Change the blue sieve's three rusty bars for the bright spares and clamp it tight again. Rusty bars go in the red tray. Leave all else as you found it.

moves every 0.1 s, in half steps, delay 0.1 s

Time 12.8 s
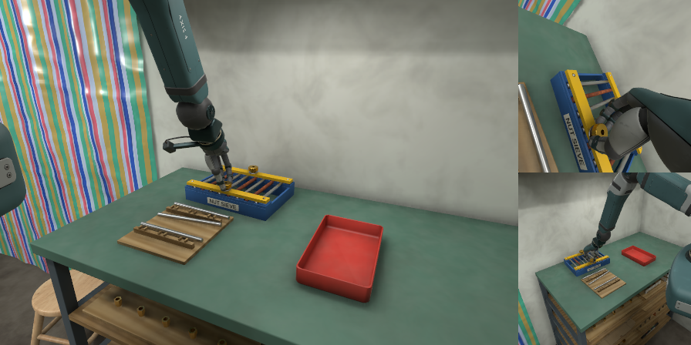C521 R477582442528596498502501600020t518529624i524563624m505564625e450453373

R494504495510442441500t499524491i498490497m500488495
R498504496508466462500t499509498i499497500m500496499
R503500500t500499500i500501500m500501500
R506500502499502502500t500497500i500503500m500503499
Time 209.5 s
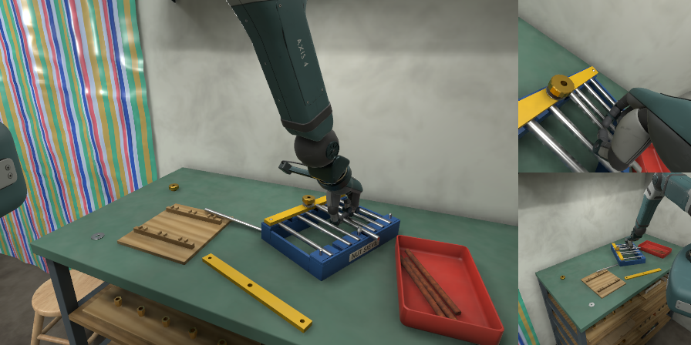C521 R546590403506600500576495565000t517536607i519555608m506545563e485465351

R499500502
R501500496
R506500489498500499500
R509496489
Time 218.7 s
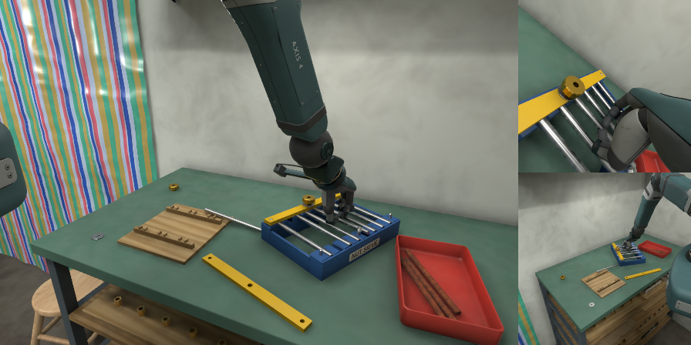C521 R544590405510600498571495571000t518535607i519555608m506544563e484465353

R497500503
hold
hold
Rt500508496i495493494
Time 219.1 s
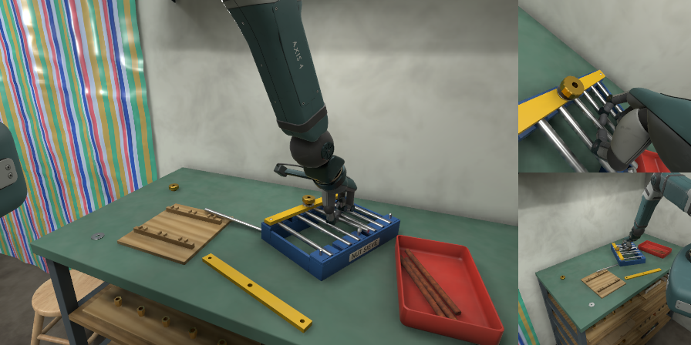C521 R545590405510600498571495570000t519535606i526554609m506544563e484465353

Rt500503499i497498498
Rt500499500i501501500
Rt501496500i504503500
Rt501496501i504503500
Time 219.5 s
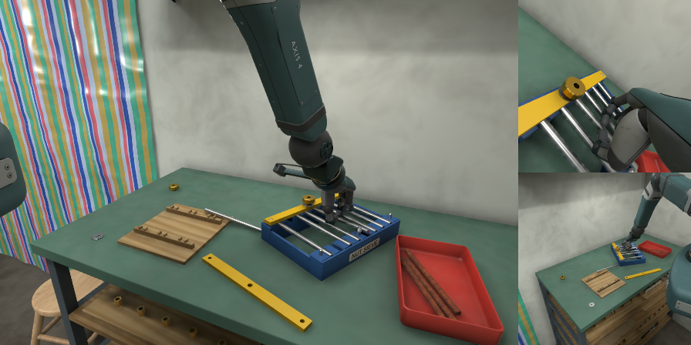C521 R544590405510600498571495571001t518534607i523555609m506544563e484465353

Rt500497500
R500500500i499504500m500499503
R501492498i496504500m500500506
R500480500t500499500m500499506
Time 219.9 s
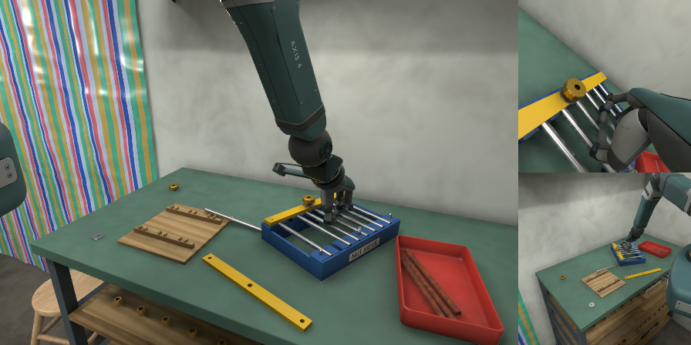C521 R544590406510600498570495571005t518531606i527559609m506544563e484465353

R500460500t500501500i496501500m500500505
R494444501t500502500i497500500m500500504
R476436504499498502500i497499500m500500504
R451442509499494502500t500499500i497502499m500500503
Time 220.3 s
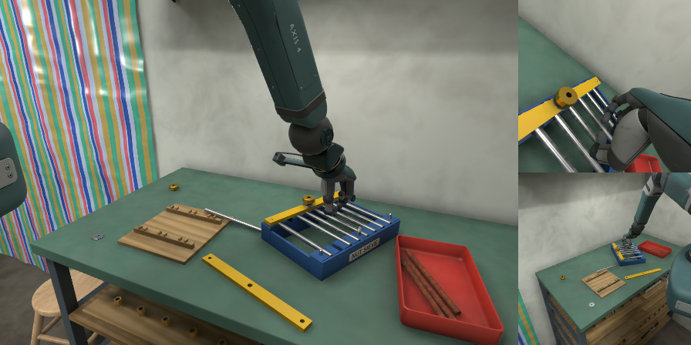C521 R543581406510600498570495571006t518532607i521562609m506544571e481456352

R425462516500492503500m500500502
R405486520499490504500i498502499
R394498524499488504500m500500501
R390502523499486504500i499500500
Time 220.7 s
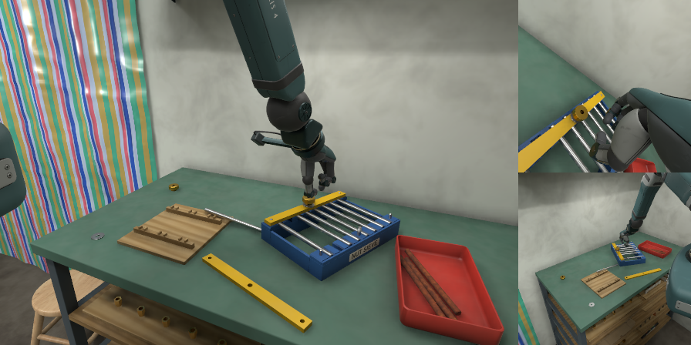C521 R530575408508600498566496575008t518531606i519563608m506544573e475448353

R389500525499486504500
R389500525499484504500
R390502526499484504500
R393512523498484506500
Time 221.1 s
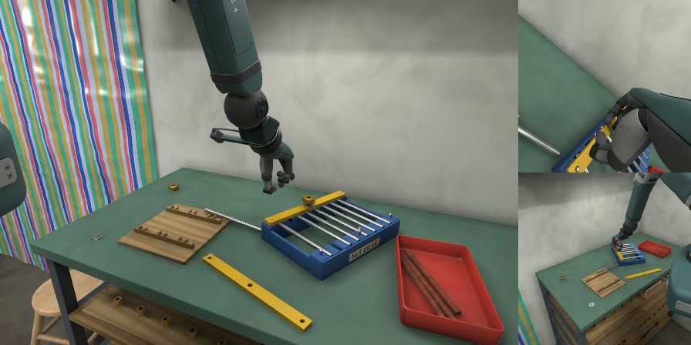C521 R508575413506600499558498581008t518531606i518563608m506543574e466444358

R414538520499488504500
R440564516500492503500
R468574510500496503500
R486564504
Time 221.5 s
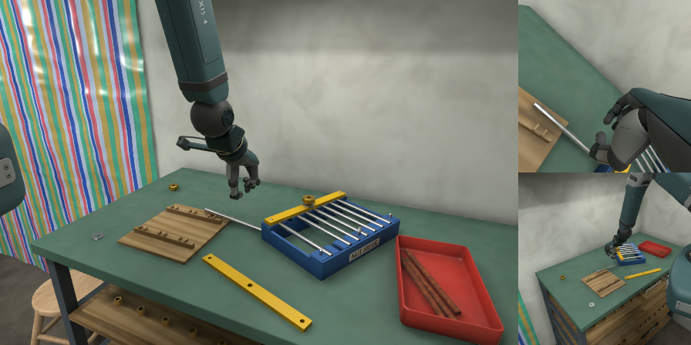C521 R490582416503600499551500586008t518531606i518563608m506543574e461447364

R497536500
R498514499
hold
hold
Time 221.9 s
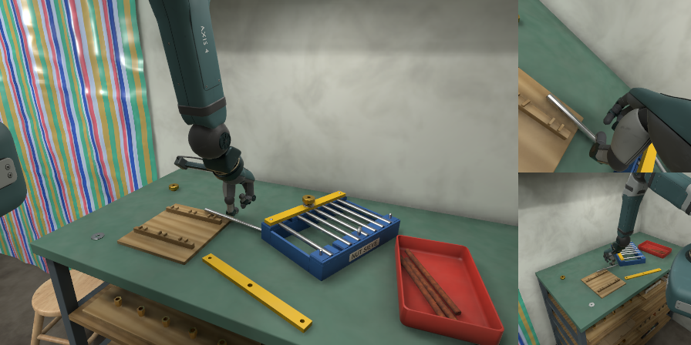C521 R489590417502600498550500587008t518531606i518563608m506543574e462454367

R492510504
R485522506502500501500
R482530506
R483530504500500503500
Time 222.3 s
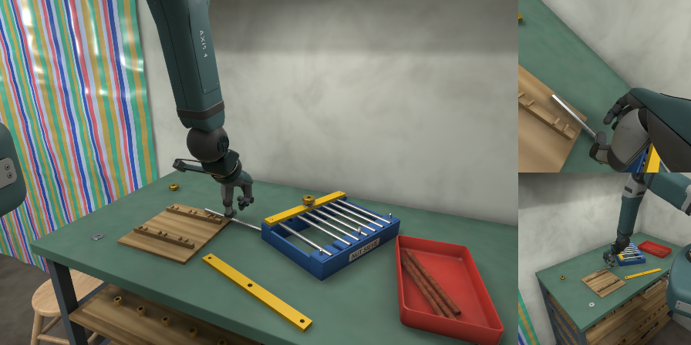C521 R487593418502600499550500587008t518531606i518563608m506543574e461457369

R490526502
R496518502
R500510500
hold
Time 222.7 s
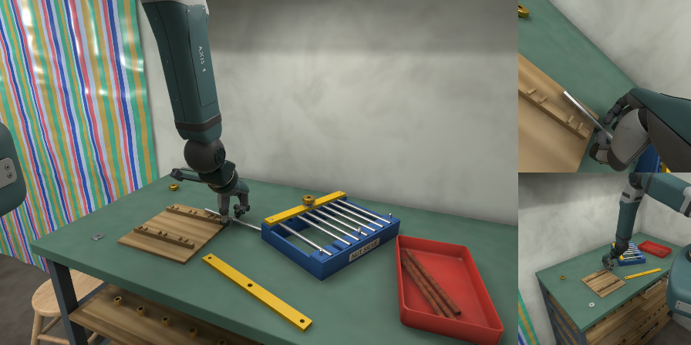C521 R485598418500600499550501587008t518531606i518563608m506543574e461460371

hold
R500500500t500505500i501495500
hold
Ri501495500
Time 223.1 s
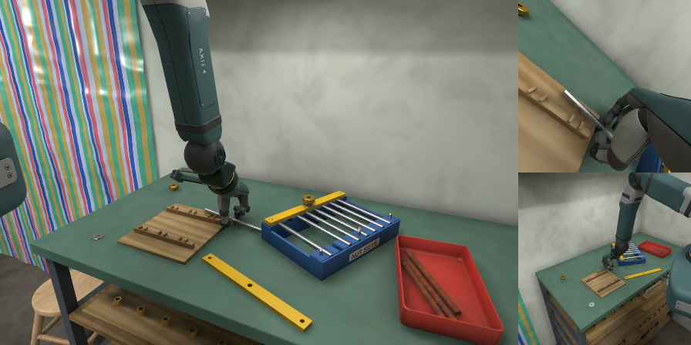C521 R485598418501600499550500587005t518533607i518561608m506543574e461461371

Ri500495500
Ri500495500
Rt500501500i499500500
Rt500499499i500499499
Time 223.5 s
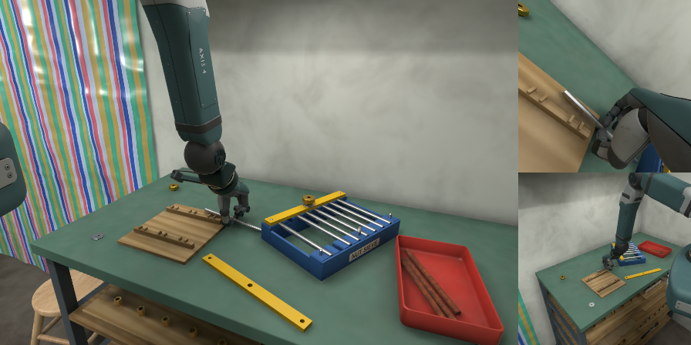C521 R485598418501600499550500587000t518535607i518556608m506543574e461461371

Rt500501498i501497498m500500497
Rt500502498i501496498
R500494500t500504498i501496498m500500497
R500486500i500496499m500500497
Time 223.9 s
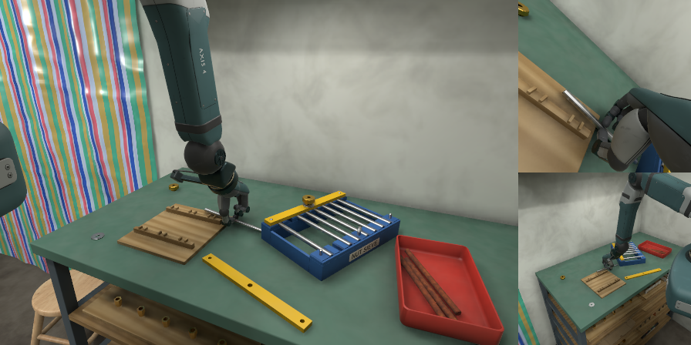C521 R485598418501600499550500587000t518535605i519556607m506544571e461461371

R500482500m500500497
R500480500m500500497
R500478500t501505499i501495498m500500497
R500476500m500500497
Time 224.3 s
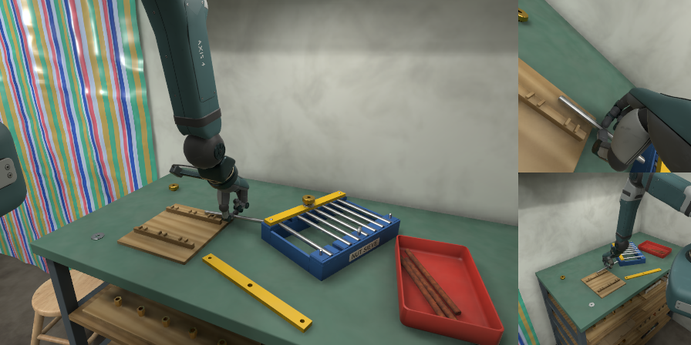C521 R485595418501600499550500587000t518535606i519555608m506544568e461458370

R500482500
Rt500505497m500500497
hold
hold
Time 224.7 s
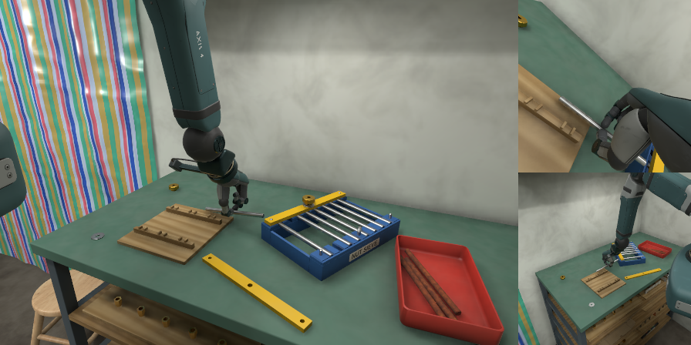C521 R485592418501600499550500587000t518535607i519555609m506544565e460455369

R500472500t500508496i501493496m500501499
R501444498t501511494i502490493m500501500
R507422495m500501500
R516420487500504500500t501512494i502489493m500501500
